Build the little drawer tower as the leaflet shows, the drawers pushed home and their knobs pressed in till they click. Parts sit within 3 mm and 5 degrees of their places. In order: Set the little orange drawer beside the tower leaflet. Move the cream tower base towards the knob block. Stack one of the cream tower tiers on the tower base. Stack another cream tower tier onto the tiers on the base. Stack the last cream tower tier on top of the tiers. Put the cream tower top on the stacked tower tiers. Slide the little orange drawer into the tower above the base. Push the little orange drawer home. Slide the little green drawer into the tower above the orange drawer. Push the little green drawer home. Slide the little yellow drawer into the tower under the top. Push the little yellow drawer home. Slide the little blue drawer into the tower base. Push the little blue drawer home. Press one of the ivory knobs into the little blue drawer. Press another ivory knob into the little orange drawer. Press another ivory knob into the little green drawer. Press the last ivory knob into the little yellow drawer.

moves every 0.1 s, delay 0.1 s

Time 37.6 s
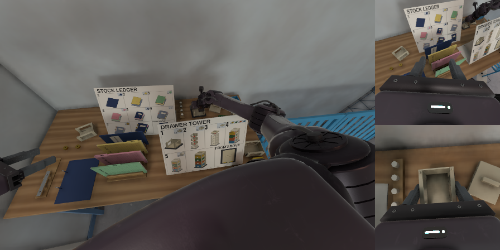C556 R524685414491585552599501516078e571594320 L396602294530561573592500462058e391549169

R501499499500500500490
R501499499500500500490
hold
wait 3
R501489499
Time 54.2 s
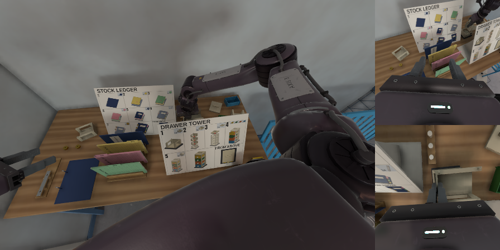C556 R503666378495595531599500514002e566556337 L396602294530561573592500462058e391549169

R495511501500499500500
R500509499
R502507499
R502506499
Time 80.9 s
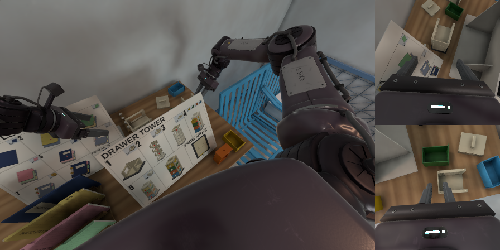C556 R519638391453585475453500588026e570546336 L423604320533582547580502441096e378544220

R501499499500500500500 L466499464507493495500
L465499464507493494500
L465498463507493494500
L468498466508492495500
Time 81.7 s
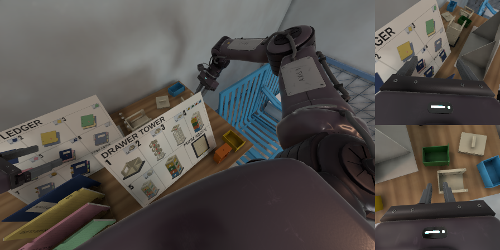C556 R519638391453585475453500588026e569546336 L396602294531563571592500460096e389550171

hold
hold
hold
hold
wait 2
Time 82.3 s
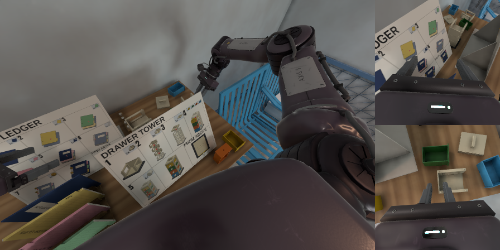C556 R519638391453585475453500588026e570546336 L396602293530561573592500462096e391550168

L502500500
hold
L501499499
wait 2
R498508497
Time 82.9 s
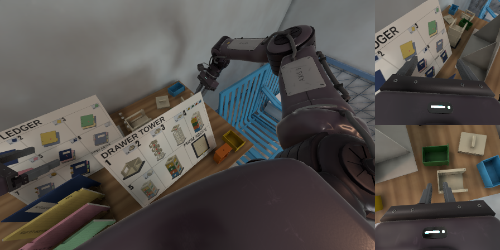C556 R519638391453585475453500588026e570546336 L396602293530561573592500462096e391550168

R495517496
R492524495
R491527495
R493525496
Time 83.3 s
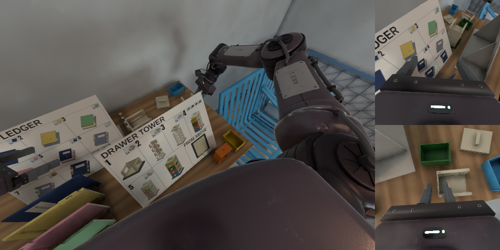C556 R516646390453585475453501588026e568550337 L396602293530561573592500462096e391550168

R494520496
R495515496501500500500
R498511496
R499506498
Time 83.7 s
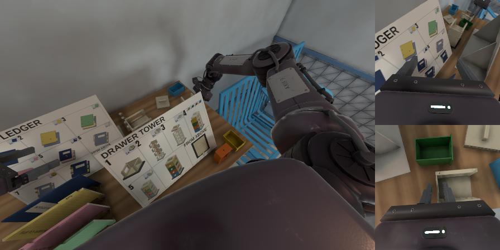C556 R513655389453585475453500588026e565556337 L396602293530561573592500462096e391550168

hold
hold
R501499499500500500474
hold
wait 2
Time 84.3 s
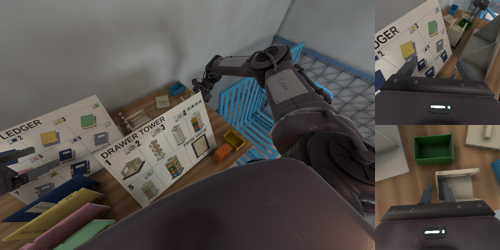C556 R513656389453585475453500588026e564557337 L396602293530561573592500462096e391550168

hold
hold
hold
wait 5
R501489499
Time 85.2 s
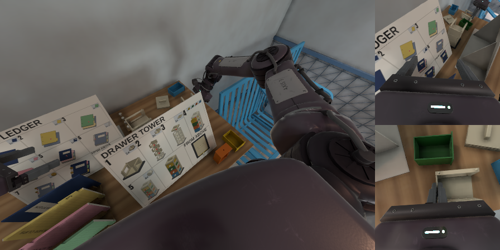C556 R513656389453585475453500588002e564557337 L396602293530561573592500462096e391550168

R500479499
R496470498500502500500
R491465497500505500500
R480464497500511500500
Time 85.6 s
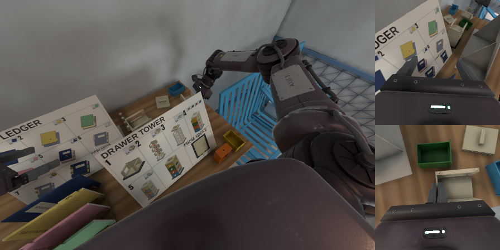C556 R512649388453585476455500589002e567552336 L396602293530561573592500462096e391550168

R469468495500516500500
R462469494500519500500
R460469494500521501500
R462472493500521501500
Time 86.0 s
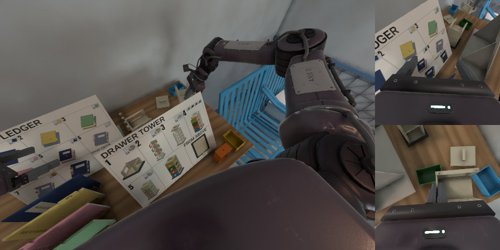C556 R500634387449585487475500597002e575546335 L396602293530561573592500462096e391550168

R463474491500521501500
R466477489500520500500
R468480486500520500500
R470483482500520501500
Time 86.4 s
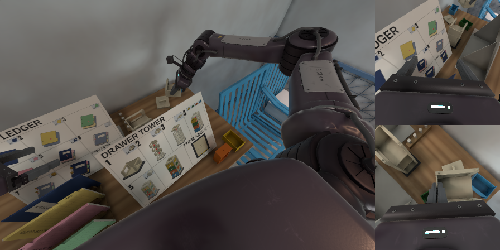C556 R483623384447585503507500600002e577545334 L396602293530561573592500462096e391550168

R472486479500520501500
R474490476500520500500
R475493473500521500500
R475495468500522500500e474495506
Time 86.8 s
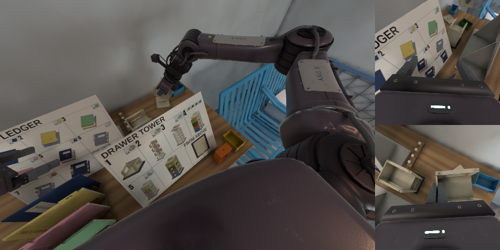C556 R471617375451585519537500593002e574545335 L396602293530561573592500462096e391550168

R475496464500523500500
R477496464500522500500
R481497468500519500500
R487498477500514500500
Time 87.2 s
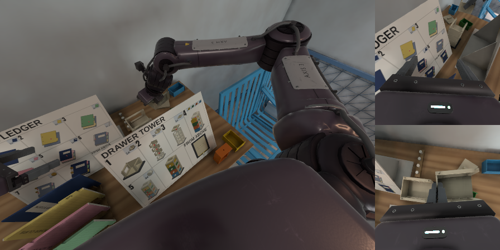C556 R459615361460585535566500576002e561543338 L396602293530561573592500462096e391550168

R492499485500509500500
R498499493500505500500
hold
hold
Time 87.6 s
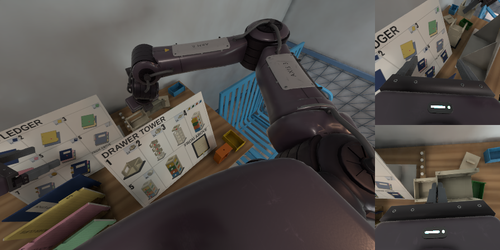C556 R455615354466585541576500565002e551543338 L396602294530561573592500462096e391550168

hold
hold
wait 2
R502500500
hold
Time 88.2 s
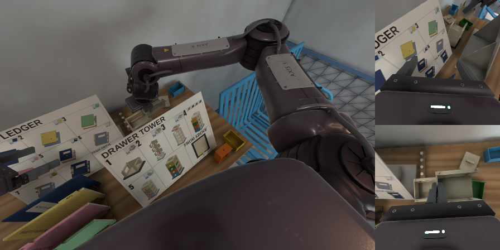C556 R455615354466585541576500564002e551543338 L396602294530561573592500462096e391550168

hold
hold
R495499494
R487499488
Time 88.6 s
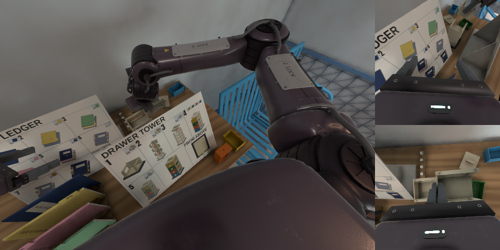C556 R455615354466585541577500564002e551543338 L396602294530561573592500462096e391550168

R480500482
R475500478500501500500
R475500478
R479501481
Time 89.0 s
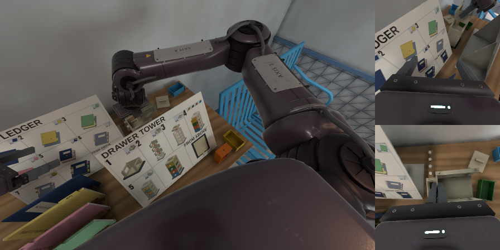C556 R445615346466585540577500564002e541543337 L396602293530561573592500462096e391550168

R487504487
R494507493
R499508498
R501507500 L502499500
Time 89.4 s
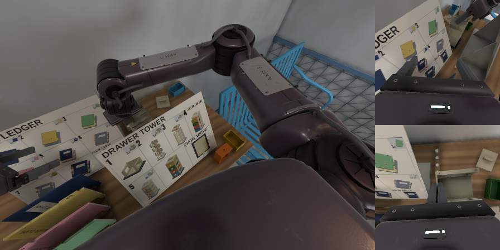C556 R439618341466585541577500564002e532544336 L396602294530561573592500462096e391550168

R502506500
R502506499
R502505499
R501504499
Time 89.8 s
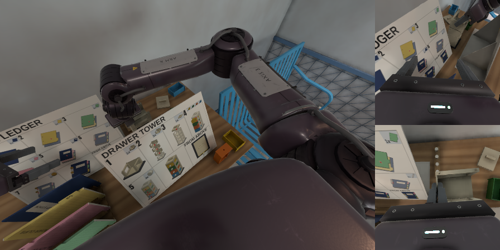C556 R439621341466585541577500564002e532546336 L396602294530561573592500462096e391550168

hold
hold
hold
R502501500499500500520
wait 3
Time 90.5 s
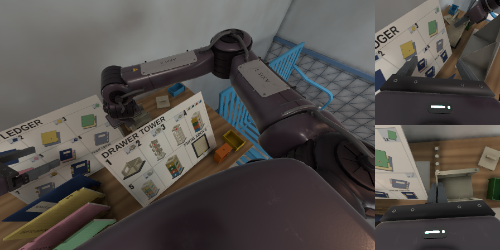C556 R439622342466585541577500564002e532547336 L396602294530561573592500462096e391550169

hold
R501499500
hold
hold
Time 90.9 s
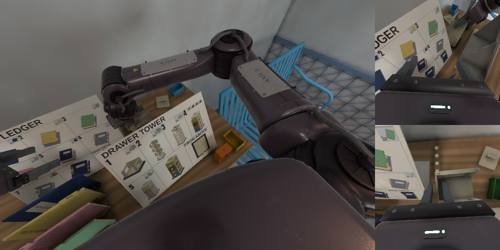C556 R439622342466585540577500564022e532547335 L396602294530561573592500462096e391550168

hold
hold
R503489497
R505479495e501488500
R508469493e503478499 Le498500502
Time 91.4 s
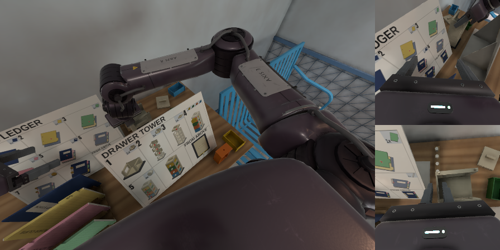C556 R440619341466585540577501564022e532546335 L396602294530561573592500462096e391550168

R510466495501501501540e504469497
R512474505502504501540e505470496
R513484519502508501540e505478497 L501498500500500500500
R517494534502510502540e512490501
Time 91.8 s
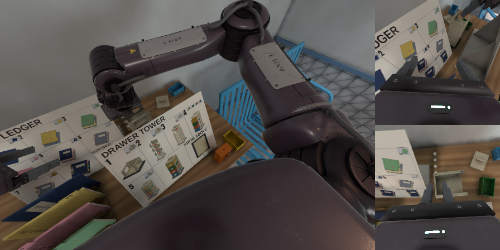C556 R443608341466584542579500562022e535534335 L396602294530561573592500462096e391550169

R521498546503510502533
R523499550503509501500
R523499550503509501500
R523500548503509502500
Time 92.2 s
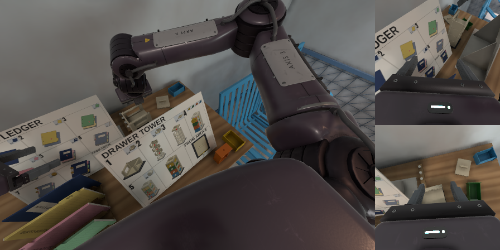C556 R452607361472581551588500548063e542532336 L396602294530562573592500462096e391550168

R522501547503508502500
R520505544503507501500
R518509539503507501500
R516514533503507501500
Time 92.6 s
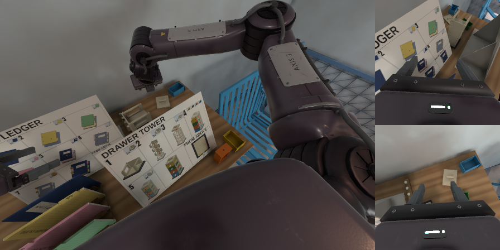C556 R461608382477579557593500537063e549535337 L396602294530561573592500462096e391550168

R515519529502506501500
R512524523502505501500
R510529518502504501500 L502499499
R507535514502504501500
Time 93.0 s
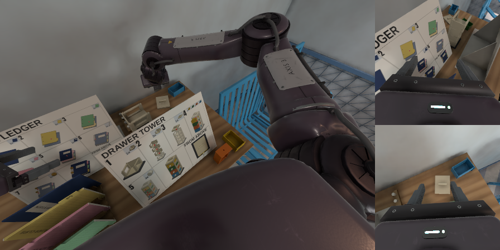C556 R466618394481577561596500529063e550540338 L396602294530561573592500462096e391550168

R506541510502504501500
R506546508502503501500
R505546507501503501500
R504536505501503500500
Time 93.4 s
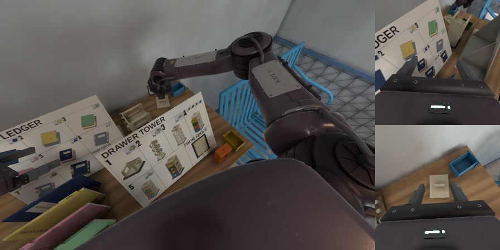C556 R469637399484575564597500524063e547550338 L396602293530561573592500462096e391550168

R503524503
R502511500
R502503499
hold
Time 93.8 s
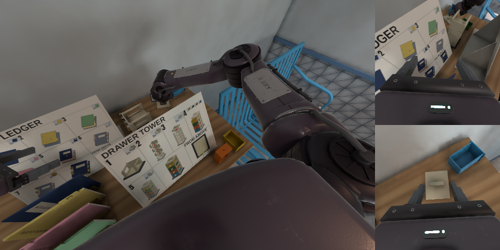C556 R469646400486575565598500522063e544556337 L396602293530561573592500462096e391550168

hold
R500507503
R498515507
R497519509
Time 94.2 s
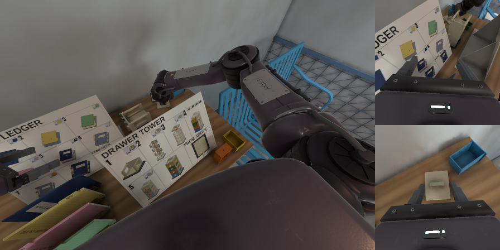C556 R469649401486575565598500521063e543557337 L396602293530561573592500462096e391550168

R497519508500500501500
R499514506
R500509504
hold
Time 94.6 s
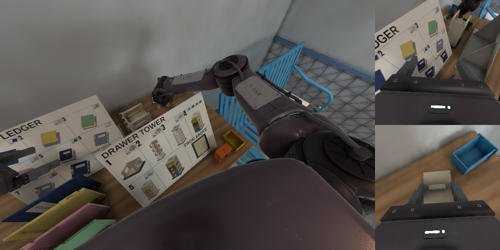C556 R468656405485574565598500521063e539562336 L396602293530562573592500462096e391550168

hold
hold
R502499500500500500460
R502500500500500500460
R501500500500500500460
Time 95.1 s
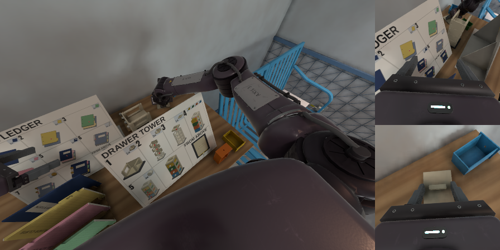C556 R467657405485575565598500522063e538563336 L396602293530561573592500462096e391550168

R501499499
hold
R502499499500501500460
R502499500500501500490
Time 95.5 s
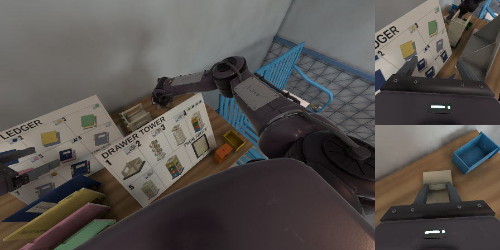C556 R467657405485575565598500522043e538563335 L396602293530561573592500462096e391550168

R501499500500500500490
R501499499500500500490
hold
hold
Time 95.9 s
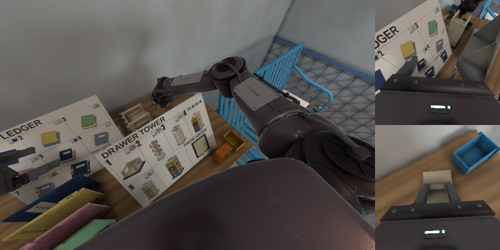C556 R467657405486575565598500521043e537563335 L396602293530561573592500462096e391550168

hold
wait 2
R502488500
R501477499500499501500
R500466496500496501500e510478505
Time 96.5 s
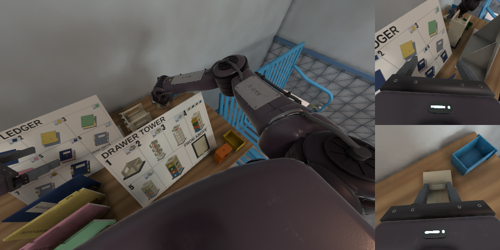C556 R468654405486575565598500521043e538562336 L396602293530561573592500462096e391550168

R500460491500491500500
R499457485500482500500
R498458478500475500500
R498458473500470500500
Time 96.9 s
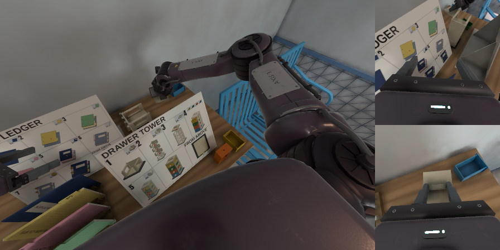C556 R467639401476574562594500535043e548550338 L396602293530561573592500462096e391550168

R497457470500468500500
R497456470500467500500
R497457469499467500500
R497461469499468500500e523482492
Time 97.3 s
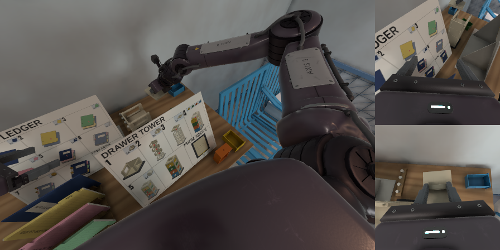C556 R465618387448575542563500578043e566539336 L396602293530561573592500462096e391550168

R498468470500468500500e516485493
R499477470500468501500e510490495
R500485470499469501500
R501492469500468500500
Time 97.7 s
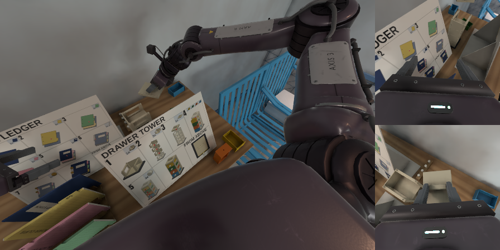C556 R463606374435575513521500598043e574532333 L396602294530561573592500462096e391550168

R501497469500467500500
R502500468500467500500
R503500468500468500500
R503499469500469500500
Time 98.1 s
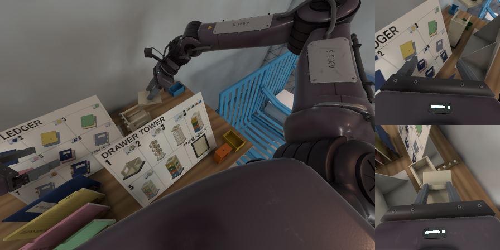C556 R463605362435575485478500597043e573530333 L396602293530562573592500462096e391550168

R503500473500472500500
R503500479499478500500
R503499486499486500500
R502499493500493500500e492503502
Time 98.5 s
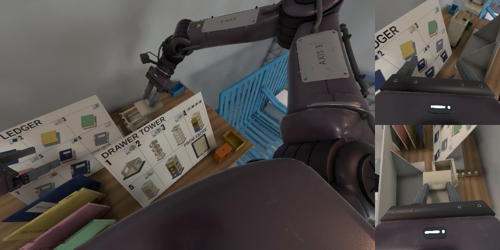C556 R464605351447575460440501580043e565527334 L396602293530561573592500462096e391550168

Re497505502
hold
hold
R492500498
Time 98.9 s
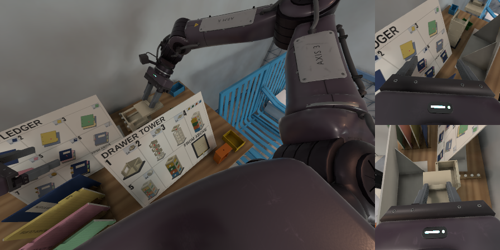C556 R465605349449575457435501576043e563527334 L396602293530561573592500462096e391550168

R481500496
R472501495
R468501494
R474504495
